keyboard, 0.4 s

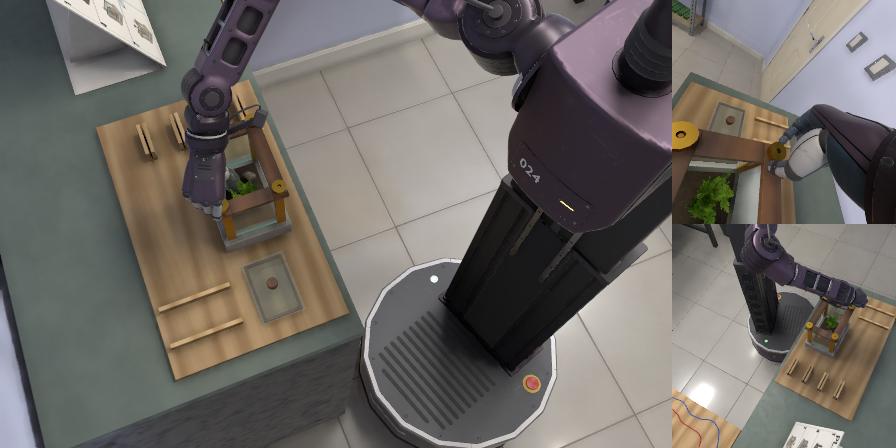R -163 1026 500, 0 100 0, -9 0 -100, 16, tips 12 19 105, 13 57 105, 5 37 56, -9 34 49, -18 34 45. Base. Camera 2066, 2 91 42, 100 -2 0

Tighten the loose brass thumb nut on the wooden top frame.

> x10 thumb -12 9 0 index 12 -9 0 middle 0 0 2 ring 0 0 2 little 0 0 1
